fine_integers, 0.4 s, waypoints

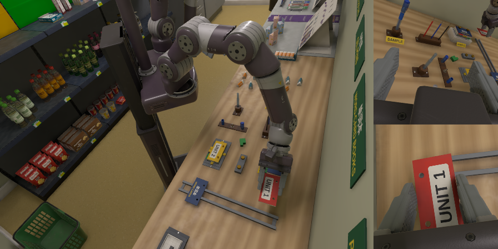R 243 -605 112, -37 -49 -79, -80 60 0, 53. L 299 66 258, 41 -87 -29, -81 -49 33, 94. Base. Camera 11 -915 813, 4 71 -71, 96 -22 -17
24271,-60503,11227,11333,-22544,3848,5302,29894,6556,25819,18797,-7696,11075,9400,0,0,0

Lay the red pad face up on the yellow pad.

18899,-46332,10733,10912,-22730,3596,4520,29870,6605,25827,18793,-7695,11084,9400,8,-15,0
